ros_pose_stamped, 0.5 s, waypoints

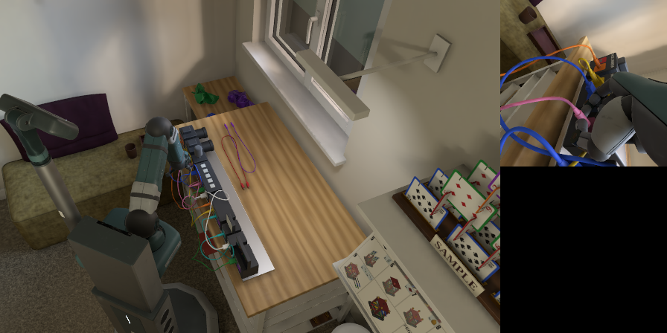R 619 139 826, 32 -25 -91, 77 64 9, 0, tips 17 35 106, 19 54 109, 7 46 63. Base. Camera -526 -606 2351, 62 23 -75, 38 -92 4
pose: {position: {x: 0.6189, y: 0.1387, z: 0.8262}, orientation: {x: 0.424, y: 0.882, z: -0.045, w: 0.202}}
gripper: {position: 0.0000}
thumb: {thumb_x: 0.0168, thumb_y: 0.0353, thumb_z: 0.1060}
index: {index_x: 0.0189, index_y: 0.0543, index_z: 0.1091}
middle: {middle_x: 0.0068, middle_y: 0.0455, middle_z: 0.0629}
base: {forward: 0.0000, left: 0.0000, turn_left: 0.000}

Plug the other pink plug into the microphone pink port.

pose: {position: {x: 0.6227, y: 0.1345, z: 0.8280}, orientation: {x: 0.428, y: 0.879, z: -0.045, w: 0.205}}
thumb: {thumb_x: 0.0206, thumb_y: 0.0567, thumb_z: 0.0926}
index: {index_x: 0.0239, index_y: 0.0333, index_z: 0.0920}
middle: {middle_x: 0.0068, middle_y: 0.0455, middle_z: 0.0630}
base: {forward: -0.0001, left: 0.0000, turn_left: 0.001}
